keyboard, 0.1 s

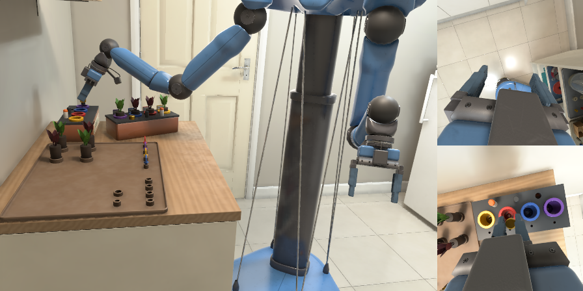R -527 342 1487, -49 86 -10, -19 0 98, 23. L 420 418 873, -9 93 -36, -97 0 25, 94. Base. Camera 495, 2 33 94, 100 -5 0

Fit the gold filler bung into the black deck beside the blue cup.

R> a17 f2 w16 x8
